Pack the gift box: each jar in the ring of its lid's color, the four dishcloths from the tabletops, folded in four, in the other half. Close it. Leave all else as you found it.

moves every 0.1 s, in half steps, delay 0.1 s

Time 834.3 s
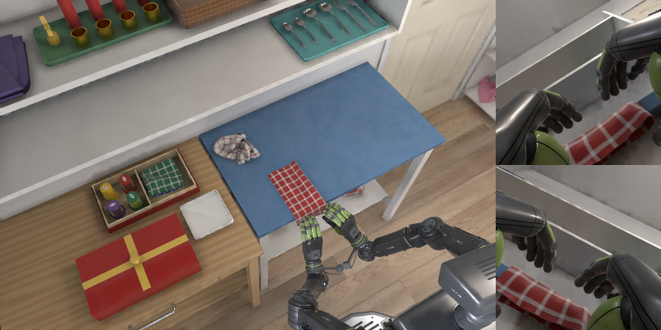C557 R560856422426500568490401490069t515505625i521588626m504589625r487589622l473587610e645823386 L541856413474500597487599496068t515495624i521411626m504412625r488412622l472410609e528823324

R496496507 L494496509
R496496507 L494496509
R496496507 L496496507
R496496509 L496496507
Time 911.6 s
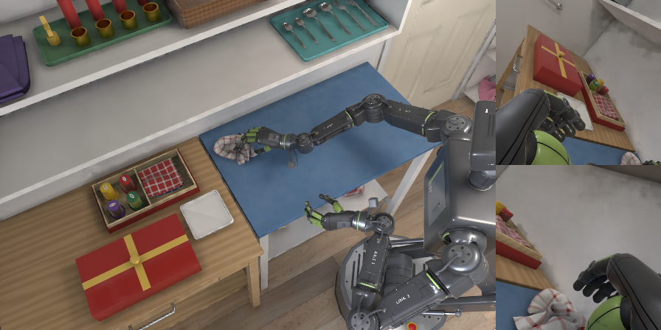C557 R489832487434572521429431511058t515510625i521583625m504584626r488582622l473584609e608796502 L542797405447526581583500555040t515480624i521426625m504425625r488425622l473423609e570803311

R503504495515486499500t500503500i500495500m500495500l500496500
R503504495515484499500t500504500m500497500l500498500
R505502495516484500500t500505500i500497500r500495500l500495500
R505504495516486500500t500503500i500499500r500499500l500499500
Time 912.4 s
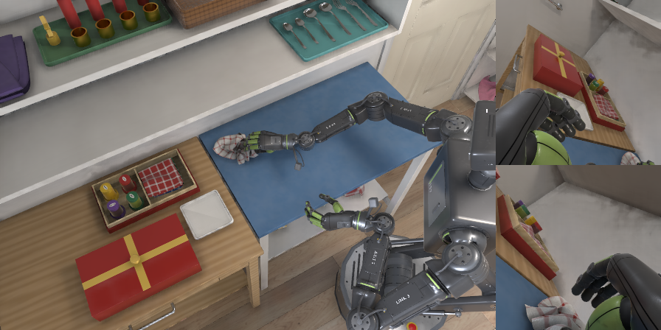C557 R490834485430568523429433481042t515518624i521575625m504575625r488573622l473575610e610796504 L542797405447526580583500555040t515480624i521426625m504425625r488425622l473423609e570803311

R503504495516486500500
R503504495516486500500
R504502493517486498500
R504502493515486497500
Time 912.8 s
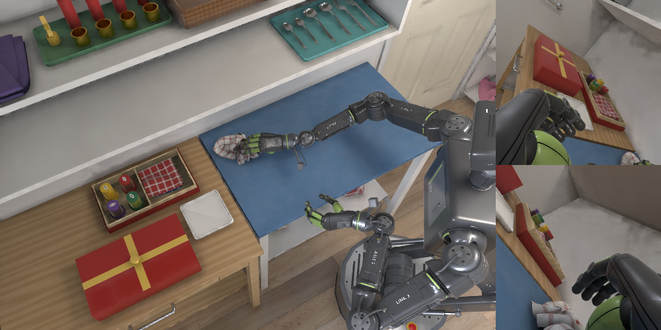C557 R491836484428565524431437464046t515516624i521577625m504577625r488577622l473579610e611796505 L542797405447526580583500555040t515480624i521426625m504425625r488425622l473423609e570803311

R503502495515484499500
R503504495516484500500e502506499
R503502495516486500500
R504500493516486500500
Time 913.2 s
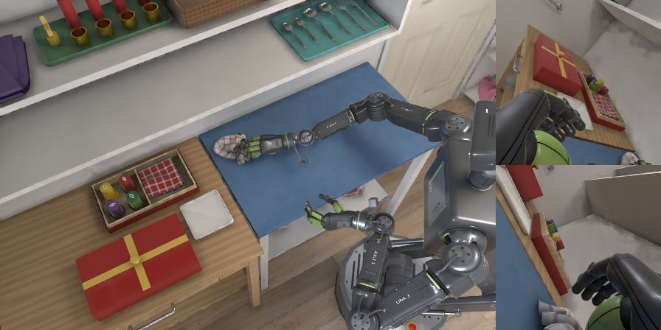C557 R491837483426563523436443449046t515516625i521577625m504577625r488577622l473579610e611797505 L542797405447526580583500555040t515480624i521426625m504425625r488425622l473423609e570803311

R504502493515486499500
R502502492514486501500
R503502495512488501500
R504502499508494500500
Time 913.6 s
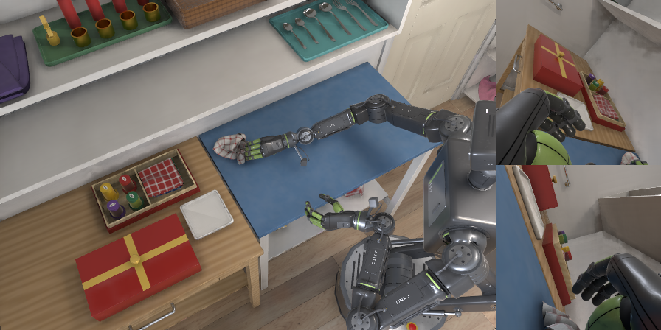C557 R491838482424561522441449438046t515516625i521577625m504577625r488577622l473579610e613801504 L542797405447526580583500555040t515480624i521426625m504425625r488425622l473423609e570803311

hold
hold
hold
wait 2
R503494497
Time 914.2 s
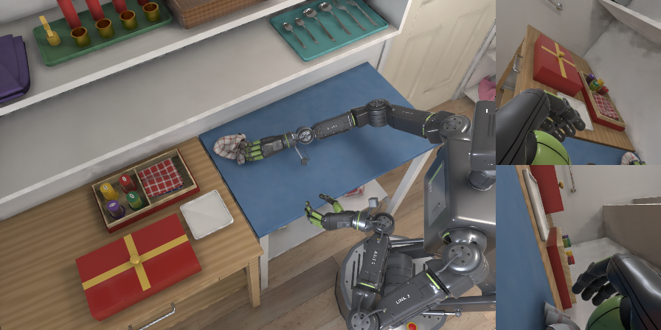C557 R491839482423560522443452433046t515516625i521577625m504577625r488577622l473579610e614803503 L542797405447526580583500555040t515480624i521426625m504425625r488425622l473423609e570803311

hold
hold
hold
R502500500t500506500i500495500m500495500r500494500l500497500
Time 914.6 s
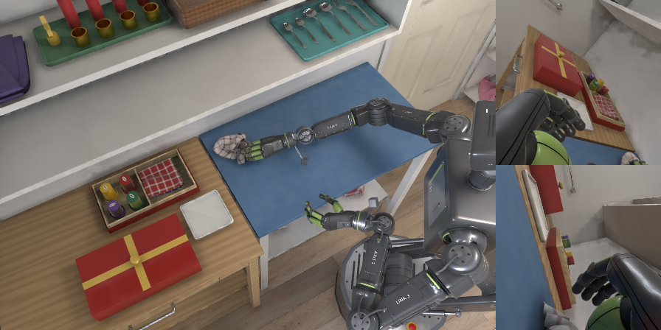C557 R491838482423560522443452433046t515516625i521577625m504577625r488577622l473579610e613802503 L542797405447526580583500555040t515480624i521426625m504425625r488425622l473423609e570803311

R504500501
R504500501i500495500m500495500
R504498501t500505500i500495500m500495500r500494500l500497500
R506500501t500504500i500495500m500495500r500494500
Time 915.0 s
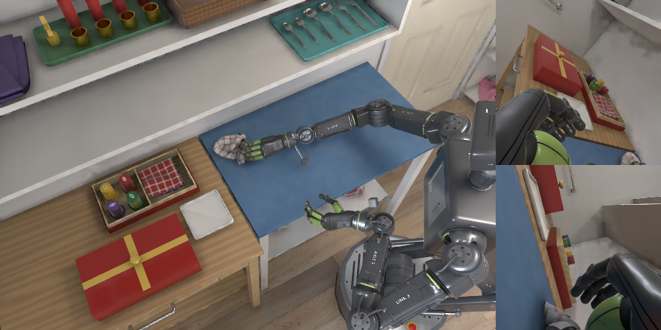C557 R492839482423560522443452433035t515522625i521572625m504572625r488571622l473576610e614804503 L542797405447526580583500555040t515480624i521426625m504425625r488425622l473423609e570803311

Rt500505500i500495500m500495500r500494500l500497500
R504498501t500505500i500495500m500495500r500494500l500497500
R504498501t500505500i500495500m500495500r500494500l500497500
R503500503t500505500i500495500m500495500r500494500l500496500
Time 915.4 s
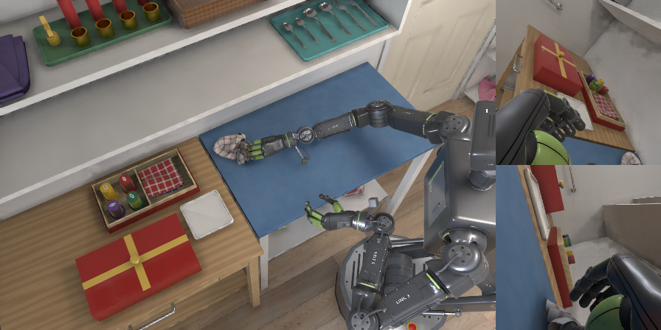C557 R492839483423560522443452433025t515527625i521566625m504566625r488565622l473573610e615805503 L542797405447526580583500555040t515480624i521426625m504425625r488425622l473423609e570803311

R504500501t500505500i500495500m500495500r500494500l500495500
R506500501t500505500i500495500m500495500r500494500l500495500
R506498501t500505500i500494500m500495500r500494500l500494499
R504498501t500505500i500494500m500494500r500494499l500494499
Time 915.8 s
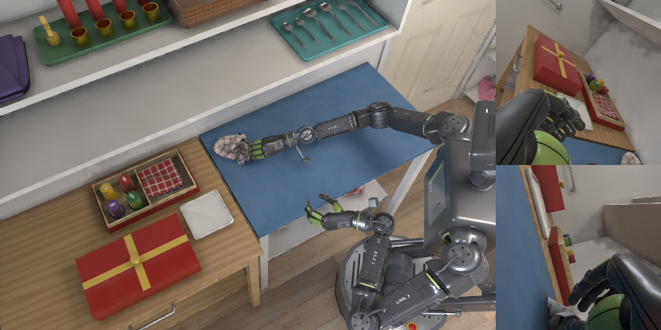C557 R493840483423560522443452433011t515533625i521559626m504559626r488556622l472567610e616806502 L542797405447526580583500555040t515480624i521426625m504425625r488425622l473423609e570803311

R504498501t500505500i500494500m500494500r500494499l500494500
R503500503t500505500i500494500m500494500r500494500l500495500
R505500503t500506500i500494500m500494500l500495500
Rt500506500i500493499m500494500r500497500l500495500
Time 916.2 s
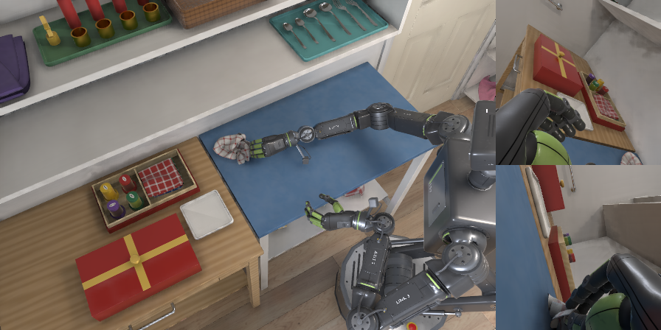C557 R493840484423560522443452433000t515538625i521553626m504553626r487549622l472560609e616808502 L542797405447526580583500555040t515480624i521426625m504425625r488425622l473423609e570803311

R504498501t500508499m500494499l500495500
Rt500506498m500498498l500492500
Rt500511496i499492497m500497498
Rt501515495i499490497m501496498l501495500
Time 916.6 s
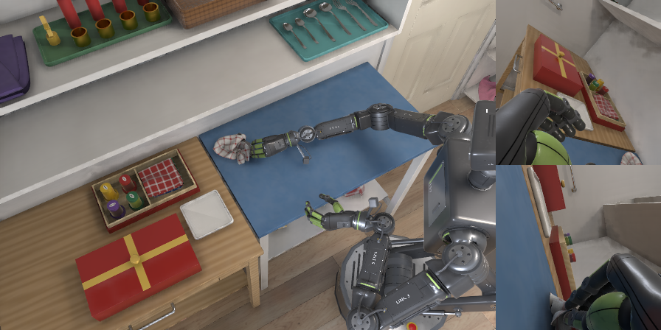C557 R494841484423560522443452433000t515539626i522552626m504550626r487547622l472552609e617808502 L542797405447526580583500555040t515480624i521426625m504425625r488425622l473423609e570803311

Rt501516494i499489496
Rm501496498
hold
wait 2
R500486490494504499500
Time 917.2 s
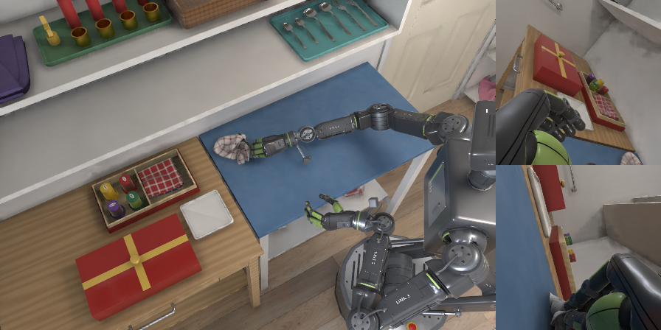C557 R494841484423560522443452433000t515539625i523550625m504549626r487547622l473549609e617808502 L542797405447526580583500555040t515480624i521426625m504425625r488425622l473423609e570803311

R502482492488508499500
R506476501484514498500
R508480500482516498500
R505472503482518498500
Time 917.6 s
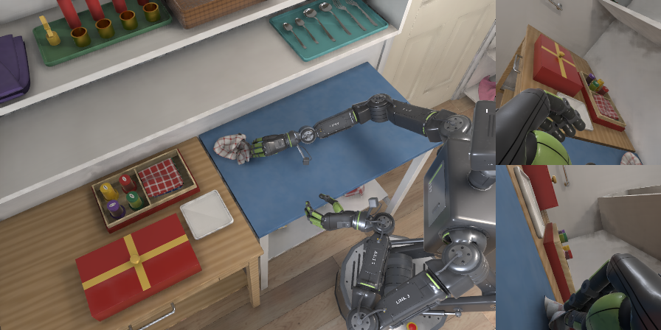C557 R494838483425562522439447441000t515539625i522549625m504549626r487547622l473549609e614797507 L542797405447526580583500555040t515480624i521426625m504425625r488425622l473423609e570803311

R507478497481518495500
R505472497480518497500
R505474495480518497500
R506472493480518497500
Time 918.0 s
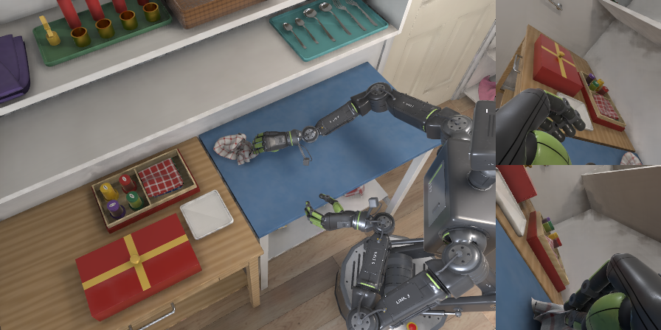C557 R495833484429566523431441458000t515539625i522549625m504549626r487547622l473549609e612788509 L542797405447526580583500555040t515480624i521426625m504425625r488425622l473423609e570803311

R506470493480518497500e493472503
R508466492480518497500e493470503
R511460490480516497500e493472503
R511456486479516495500
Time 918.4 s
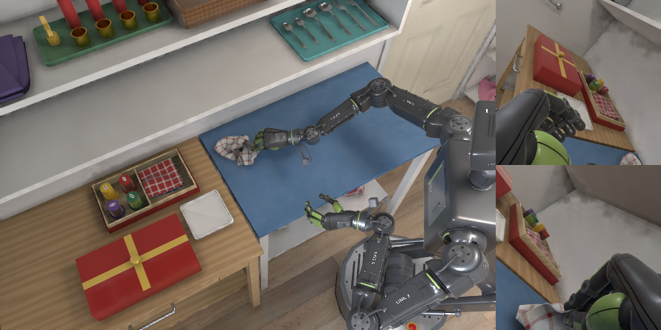C557 R496827483433571521426437477000t514539625i522549625m504549626r487547622l473549609e611782510 L542797405447526581583500555040t515480624i521426625m504425625r488425622l473423609e570803311

R514452483479516493500
R515448479479514493500
R517446479479514493500
R518448477479516493500
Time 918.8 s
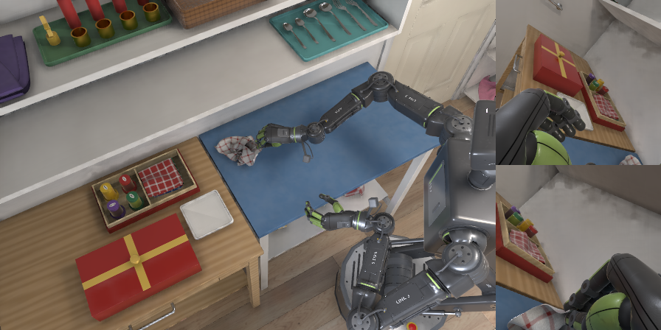C557 R499818479438577517422438496000t514539625i522549625m504549626r487547622l473549609e611776511 L542797405447526580583500555040t515480624i521426625m504425625r488425622l473423609e570803311

R518448477481516494500e494468499
R518448475485510494500e494462499
R521446472489506493500e496464501
R523446470494502490500e498466500 Le500500500
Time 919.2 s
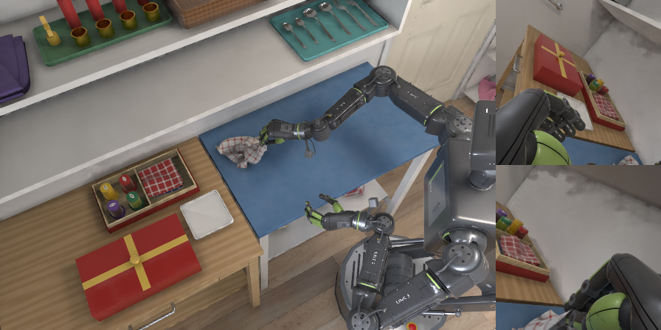C557 R503807475443582512419442513000t514539625i522549625m504549626r487547622l473549609e610769512 L542797405447526580583500555040t515480624i521426625m504425625r488425622l473423609e570803311

R524446469496498489500e499462498
R524448469498496489500e500460498
R524448467500496492500
R524448467500496492500
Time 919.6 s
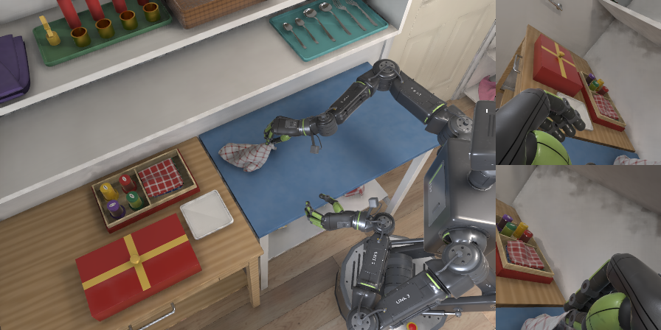C557 R507797468449586509415449515000t514539625i522549625m504549626r487547622l473549609e610761511 L542797405447526581583500555040t515480624i521426625m504425625r488425622l473423609e570803311

R524448467498496489500
R524448469498496489500
R524448469498496489500
R524446469498496489500
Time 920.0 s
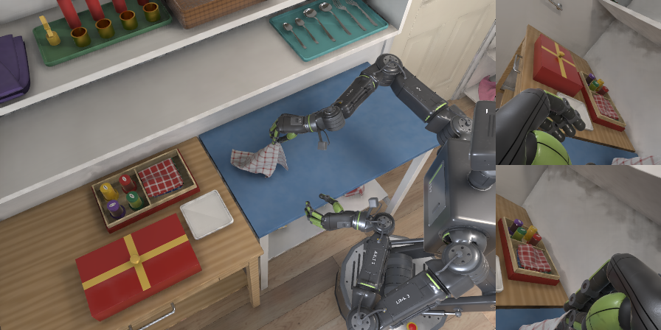C557 R512786461455589506412455512000t514539625i522549625m504549626r487547622l473549609e610754510 L542797405447526581583500555040t515480624i521426625m504425625r488425622l473423609e570803311

R521446470498496489500e495458485
R519444472499496487500
R518444473499494485500
R517442471499492485500
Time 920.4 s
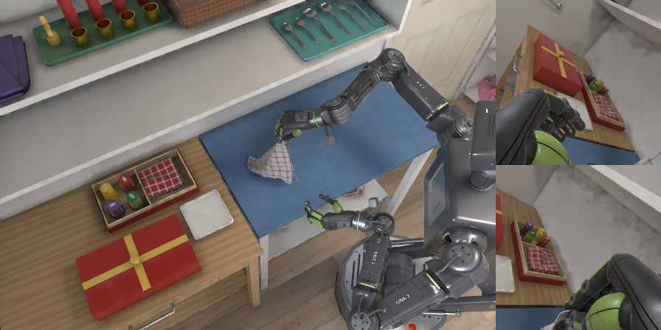C557 R517775455463593504408462511000t514539625i522549625m504549626r487547622l473549609e609746507 L542797405447526581583500555040t515480624i521426625m504425625r488425622l473423609e570803311

R517442473499494485500
R517444473499494485500
R515444473499494485500
R514448475499494485500
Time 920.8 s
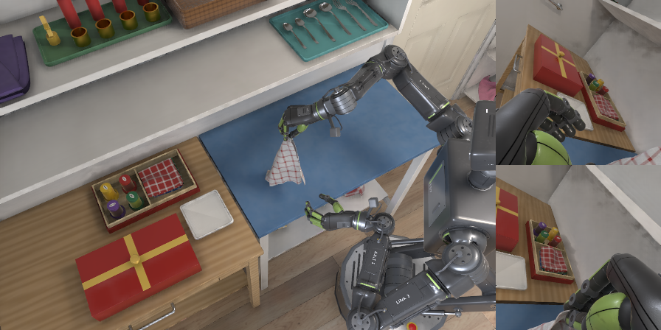C557 R521763449473596502404473506000t514539625i522549625m504549626r487547622l473549609e608739503 L542797405447526580583500555040t515480624i521426625m504425625r488425622l473423609e570803311

R513452478499494487500e493470476
R510466484500496492500e496476481
R509476490501498496500
R505486495500500498500
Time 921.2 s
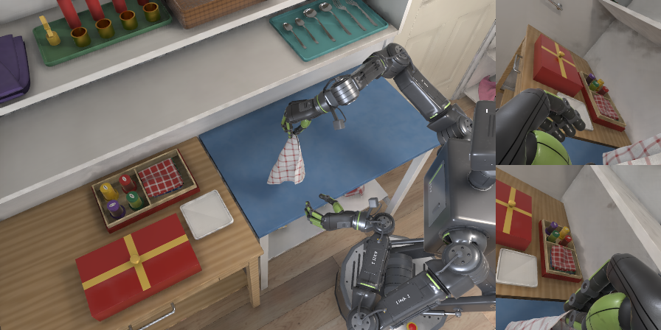C557 R523754444482598500402482502000t514539625i522549625m504549626r487547622l473549609e606732498 L542797405447526581583500555040t515480624i521426625m504425625r488425622l473423609e570803311

L502498500
hold
hold
hold
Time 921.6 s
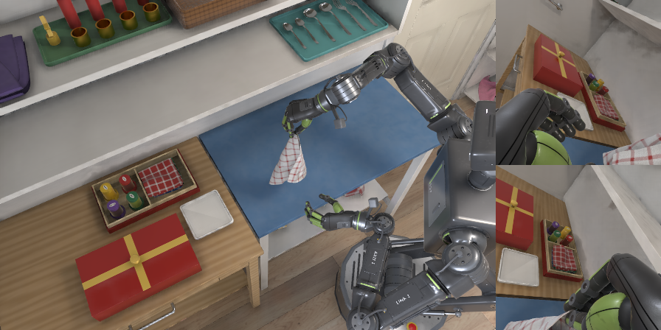C557 R524752444483598501402483502000t514539625i522549625m504549626r487547622l473549609e606732497 L542797405447526580583500555040t515480624i521426625m504425625r488425622l473423609e570803311

hold
R503500503
hold
hold
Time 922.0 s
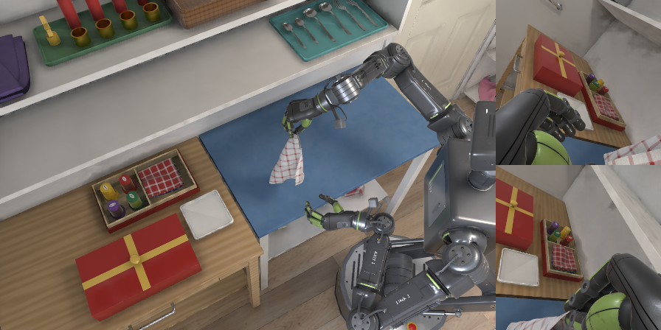C557 R524753444483598501402483502000t514539625i522549625m504549626r487547622l473549609e606732497 L542797405447526580583500555040t515480624i521426625m504425625r488425622l473423609e570803311

hold
hold
hold
hold
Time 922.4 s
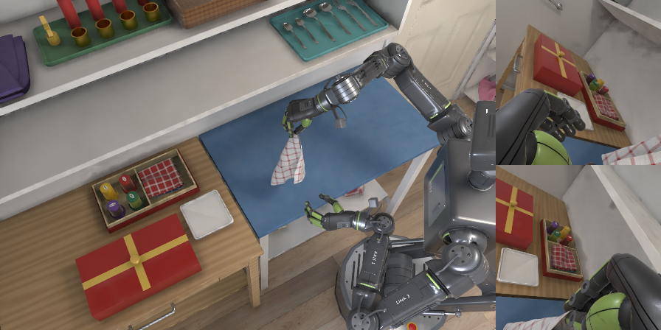C557 R524753444483598501402483502000t514539625i522549625m504549626r487547622l473549609e606732497 L542797405447526580583500555040t515480624i521426625m504425625r488425622l473423609e570803311

hold
hold
hold
hold
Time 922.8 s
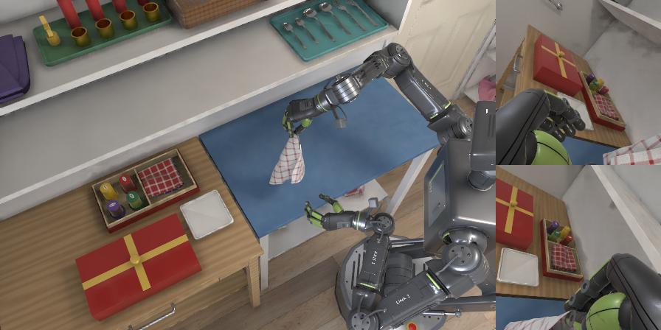C557 R524753444483598501402483502000t514539625i522549625m504549626r487547622l473549609e606732497 L542797405447526581583500555040t515480624i521426625m504425625r488425622l473423609e570803311

hold
hold
hold
hold
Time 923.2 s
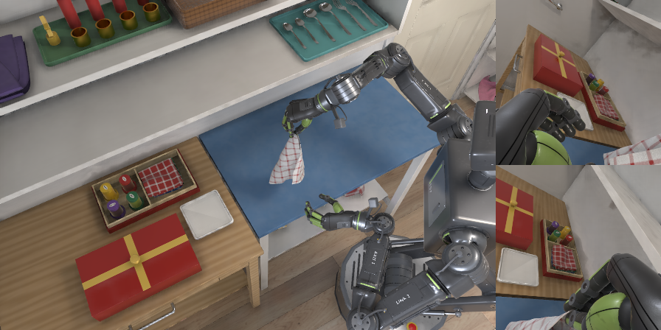C557 R524753444483598501402483502000t514539625i522549625m504549626r487547622l473549609e606732497 L542797405447526581583500555040t515480624i521426625m504425625r488425622l473423609e570803311

R502498500
hold
hold
hold
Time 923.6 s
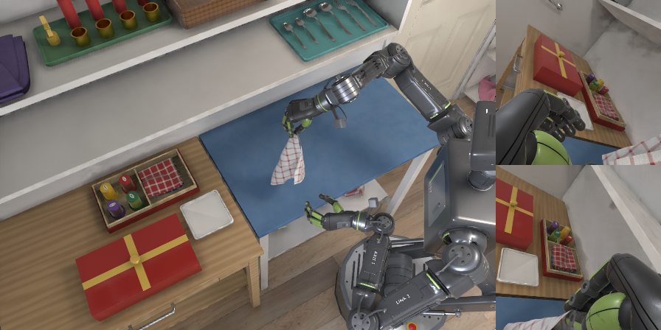C557 R524753444483598501402483502000t514539625i522549625m504549626r487547622l473549609e606732497 L542797405447526581583500555040t515480624i521426625m504425625r488425622l473423609e570803311

hold
hold
hold
hold
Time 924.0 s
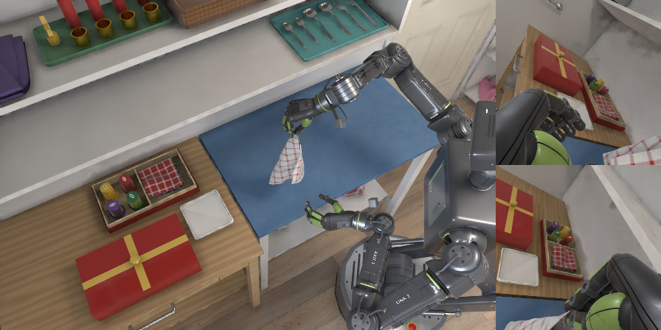C557 R524753444483598501402483502000t514539625i522549625m504549626r487547622l473549609e606732497 L542797405447526580583500555040t515480624i521426625m504425625r488425622l473423609e570803311

hold
hold
R502498499500492500500 L499498504500502500500t500497500i500501500m500501500r500502500l500503500
R500498500500486500500 L496498507500506498500t501492499i500503500m500502500e506506493
R498498501500482500500 L493498511499510498500t500497500i500501500m500501500e509508490
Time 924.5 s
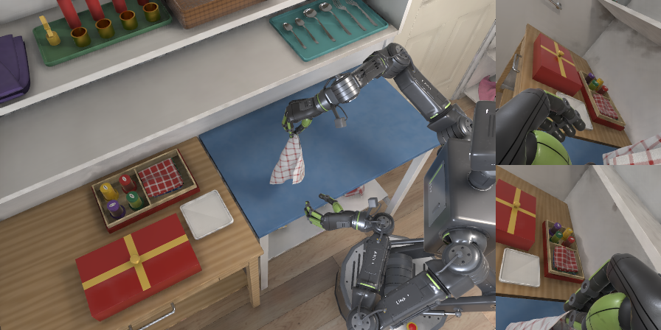C557 R524753444483598500402483498000t514539625i522549625m504549626r487547622l473549609e606732498 L542797405448526581584500554038t515479624i521426625m504426625r488426622l473424609e570803311

R500498500500478500500 L493500511499512498500t500493499i500503500m500502500e509506488
R500496500500476500500 L493500511499512498500t499503501i500501500e509504490
R500496500500478500500 L491498510499512498500e508502492
R498498500500478500500 L493498513499510498500i500499500e504502493
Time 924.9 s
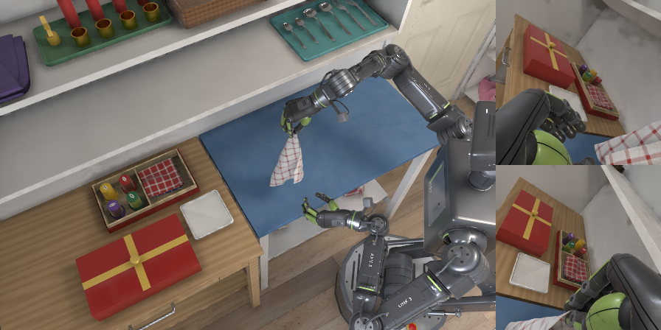C557 R523753444483599497403483483000t514539625i522549625m504549626r487547622l473549609e606735499 L540797408455528585588498547031t515475624i521429625m504428625r488427622l473426609e572805309

R498498500500478500500 L493500513499510498500t500502500e503502495
R498498500498478501500 L493498513499512498500e503498497
R500498500498480501500 L493500511499512498500e500492492
R500498500500478500500 L493498511499512498500
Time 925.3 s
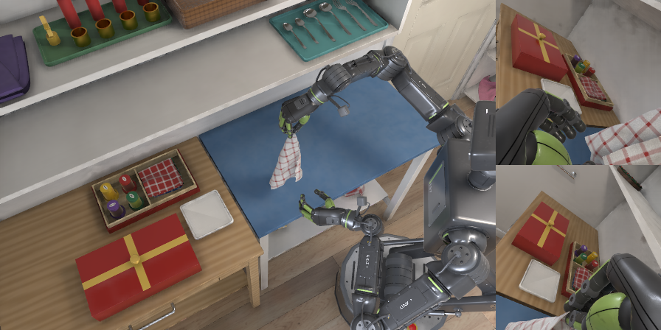C557 R522753444483598494407482467000t514540625i522549625m504549626r487547622l473549609e606738501 L538798411463530588592497539035t515478624i521428625m504428625r488427622l473426609e573805308

R500498500500478500500 L491498512499512498500
R499496498500478500500 L491498512499510498500
R498498500500478500500 L493500511499510498500
R500498498500478500500 L493500511499512498500
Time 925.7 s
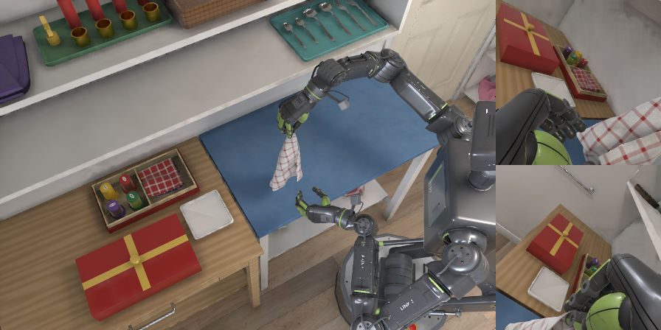C557 R521753444485598492414483452000t514540625i522549625m504549626r487547622l473549609e605741501 L536798414471531590595495532035t515478624i521428625m504428625r488427622l473426609e572802306

R500498498500478500500 L493498513499512498500
R499498498500478500500 L493498513499512498500
R498498500500478500500 L493498513498512500500
R500498500500478500500 L491500510499510498500
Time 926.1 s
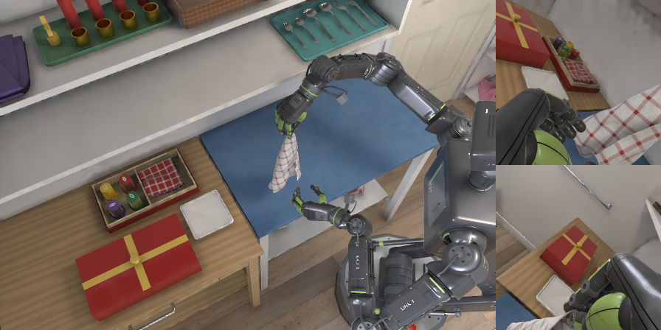C557 R521753443486598489423483439000t514540625i522549625m504549626r487547622l473549609e602743499 L535798417480533592597494523035t515478624i521428625m504428625r488427622l473426609e571800305

R500498500500478500500 L493500511499510498500
R498498500500480500500 L493498513499510498500
R498496500500480500500i498492497 L493498511499510498500
R500498498500484500500 L494498509499508498500
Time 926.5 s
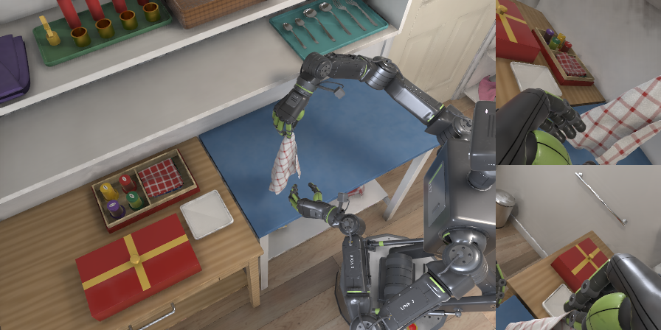C557 R520753443488598487433483428000t514540625i522549625m504549626r487547622l473549609e599745497 L533798419488534593598492516035t515478624i521428625m504428625r488427622l473426609e570798305

R502498499500488500500 L497498505498506500500
R502498500500494500500 L499498504500504500500
L502498500
hold
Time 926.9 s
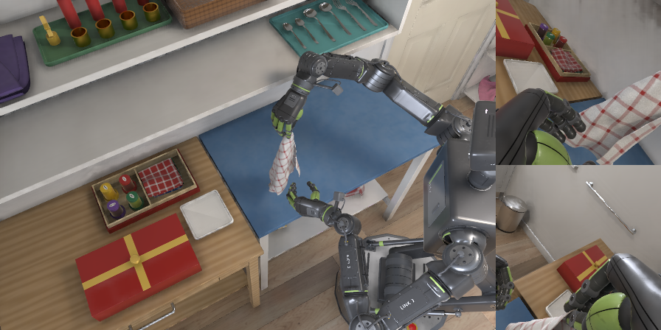C557 R520753443489598486439483423000t514540625i522549625m504549626r487547622l473549609e598746495 L532798421492535593599491512035t515478624i521428625m504428625r488427622l473426609e569796305

hold
hold
hold
hold
hold
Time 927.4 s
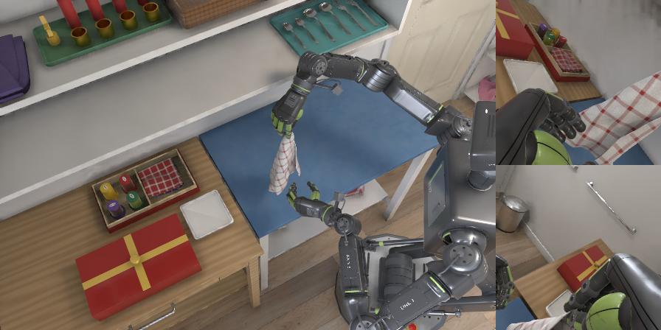C557 R520753443490598486439483423000t514540625i522549625m504549626r487547622l473549609e598746495 L532798420492535593599491512035t515478624i521428625m504428625r488427622l473426609e569796305

hold
hold
hold
hold
hold
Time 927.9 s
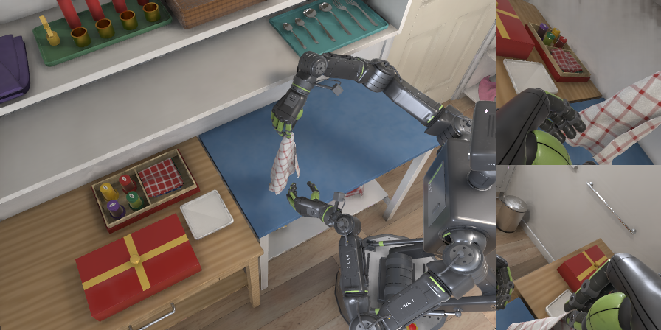C557 R520753443490598486439483423000t514540625i522549625m504549626r487547622l473549609e598746495 L532798420492535593599491512035t515478624i521428625m504428625r488427622l473426609e569796305

hold
hold
hold
hold
hold
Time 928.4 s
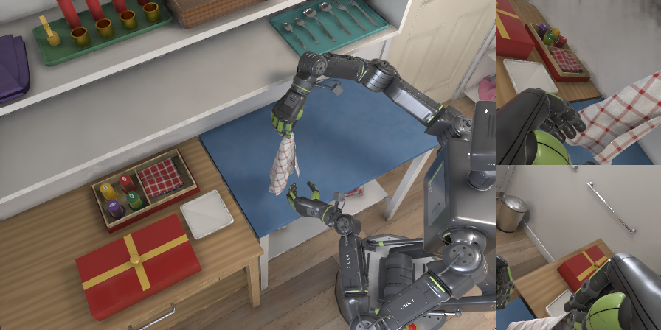C557 R520753443490598486439483423000t514540625i522549625m504549626r487547622l473549609e598746495 L532798421492535593599491512035t515478624i521428625m504428625r488427622l473426609e569796305

hold
hold
hold
hold
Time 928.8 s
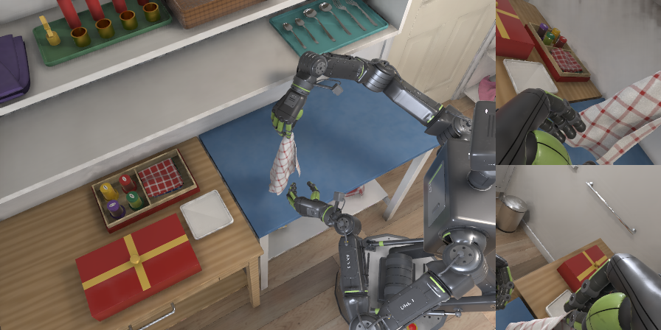C557 R520753443490598486439483423000t514540625i522549625m504549626r487547622l473549609e598746495 L532798421492535593599491512035t515478624i521428625m504428625r488427622l473426609e569796305

hold
hold
L504502511t500496500i500504500m500503500r500504500l500503500e493498511
L503504523t501495499i500502500m500501500
L503506531t500497500i500503500m500503500
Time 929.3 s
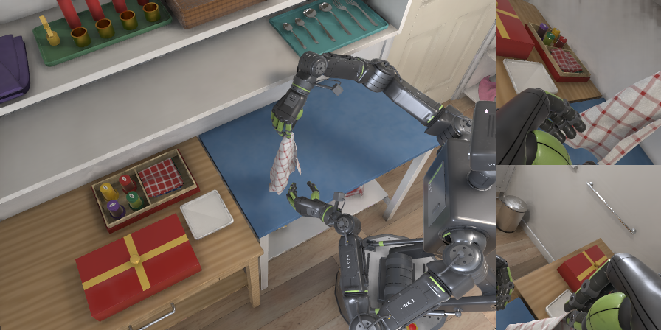C557 R520753443490599486439483423000t514540625i522549625m504549626r487547622l473549609e598746495 L532799421492535593599491512034t515478624i521429625m504429625r488428622l472426609e569796306

L503506533t500496499m500501500
L503506533t500502500i500499500m501500500
L501508531t500496500i500502500m500501500
L503508531t500502500i500499500m499500500
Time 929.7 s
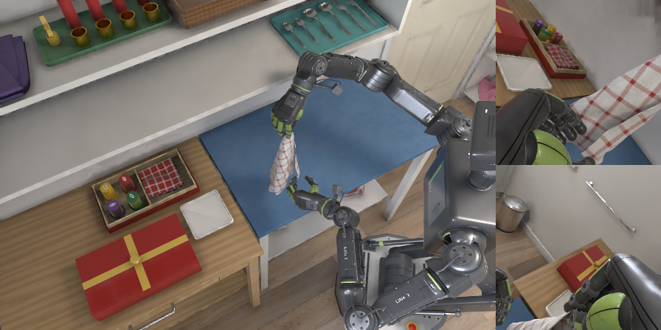C557 R520753443490598486439483423000t514540625i522549625m504549626r487547622l473549609e598746495 L532800428492535593599491512027t515473624i521431625m504431625r488431622l472429609e567799313

L503508531t501495500i500503500m500502500
L501508531t500502500i500500501m500501500e493504531
L501510531i500501500
L502506525i500499500
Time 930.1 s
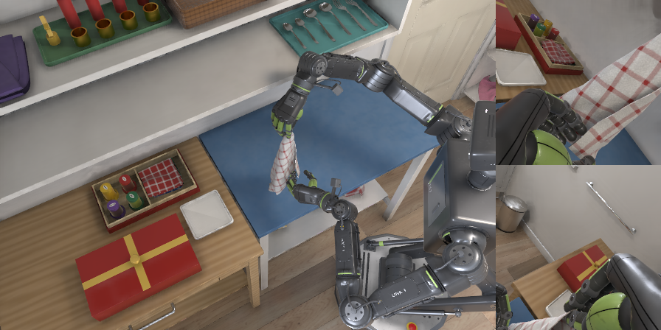C557 R520753443489598486439483423000t514540625i522549625m504549626r487547622l473549609e598745495 L532803435492535593599491512024t515472624i521432625m504432625r488431622l472429609e565801320

L502506519
L502502511
L501500502
hold
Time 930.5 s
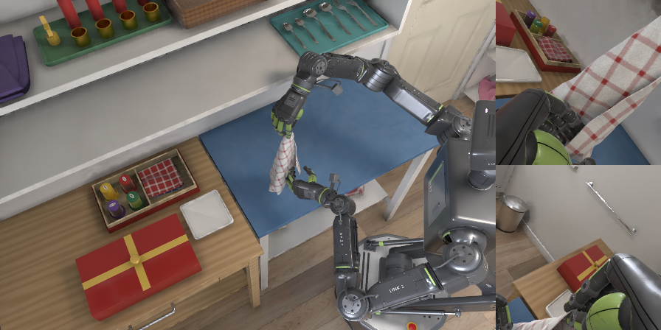C557 R520753443490598486439483423000t514540625i522549625m504549626r487547622l473549609e598745495 L532804440492535593599492512028t515475624i521431625m504432625r488431622l472429609e565802324

hold
hold
hold
hold
